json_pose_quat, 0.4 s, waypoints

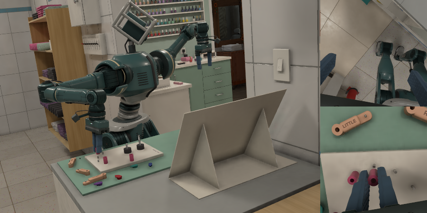R 269 -563 75, -4 -14 -99, -97 26 0, 14. L 307 281 278, 0 0 -100, 0 -100 0, 110. Base. Camera 1291 -1471 529, -59 78 -22, 81 58 -11
{"right": {"position": [0.269, -0.563, 0.075], "rotation": [0.057, 0.608, -0.791, 0.043], "gripper": 0.014}, "left": {"position": [0.307, 0.281, 0.278], "rotation": [0.000, 1.000, 0.000, 0.000], "gripper": 0.110}, "base": [0.000, 0.000, 0.000]}

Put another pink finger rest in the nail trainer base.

{"right": {"position": [0.268, -0.567, 0.051], "rotation": [0.053, 0.608, -0.791, 0.044], "gripper": 0.000}}
